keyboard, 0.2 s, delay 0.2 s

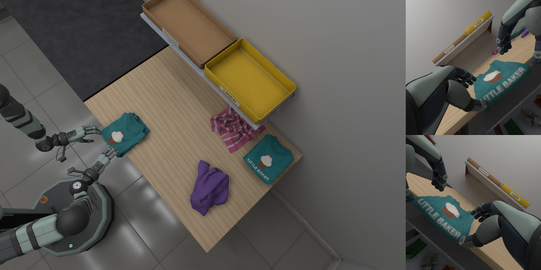R -379 1085 266, 19 80 57, 56 -56 60, 59, tips 13 4 105, 18 75 105, 3 75 105, -11 75 102. L -461 1087 353, 58 80 15, -66 57 -49, 51, tips 13 -8 105, 17 -71 105, 4 -71 105, -11 -72 102. Base. Camera 1963, 5 95 32, 100 -6 0

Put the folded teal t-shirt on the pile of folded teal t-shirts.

R> a3 f10 s6 i6 e1 l5 z9 thumb 0 -1 0 index 0 1 0 middle 0 1 0 ring 0 1 0 L> a5 f11 s4 i4 q1 l6 z9 thumb 0 1 0 index 0 -1 0 middle 0 -2 0 ring 0 -1 0
